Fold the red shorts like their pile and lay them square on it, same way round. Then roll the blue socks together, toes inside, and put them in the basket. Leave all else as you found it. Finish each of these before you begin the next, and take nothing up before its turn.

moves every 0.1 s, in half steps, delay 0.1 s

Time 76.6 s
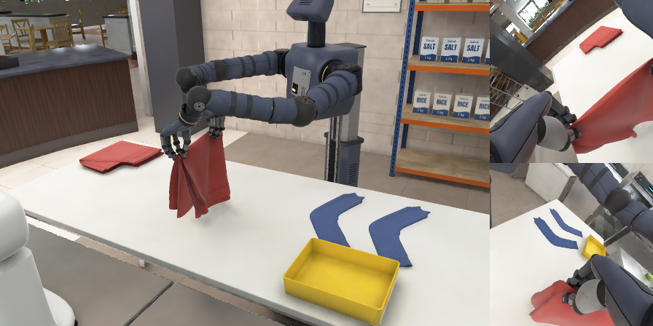C524 R471623598500600500587500451003t514532625i521550626m501550626r488545620l472549609e467584682 L445623553500600500587500450001t517465625i522448626m503450626r488452622l472451609e539591555

hold
hold
hold
hold
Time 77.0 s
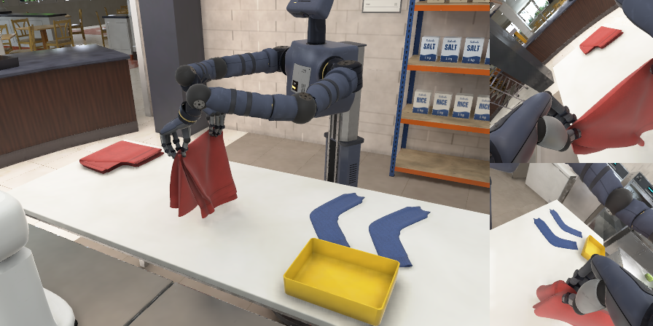C524 R471623598500600500587500451003t514532625i521550626m501550626r488545620l472549609e467583682 L445623552500600500587500450001t517465625i522448626m503450626r488452622l472451609e540591555

hold
hold
hold
hold
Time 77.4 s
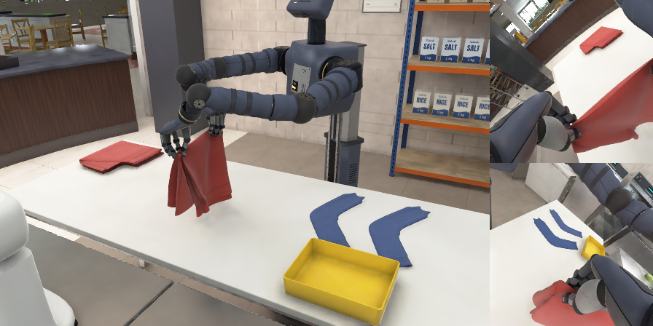C524 R471623598500600500587500451003t514532625i521550626m501550626r488545620l472549609e467583682 L445623553500600500587500450001t517465625i522448626m503450626r488452622l472451609e540591555

hold
hold
hold
hold
